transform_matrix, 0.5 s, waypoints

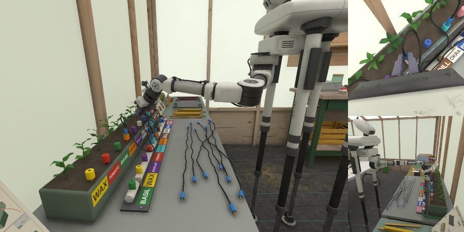R 887 138 182, 58 -40 -71, -56 -83 0, 13. Base. Camera 630 975 413, 9 -96 -28, -100 -8 -2
matrix: 0.585 -0.565 0.582 0.887 -0.397 -0.825 -0.402 0.138 0.707 0.004 -0.707 0.182; gripper: 0.013
base: 0.000 0.000 0.000

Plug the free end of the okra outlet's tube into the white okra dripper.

matrix: 0.578 -0.561 0.592 0.885 -0.392 -0.827 -0.402 0.137 0.715 0.000 -0.699 0.164; gripper: 0.000
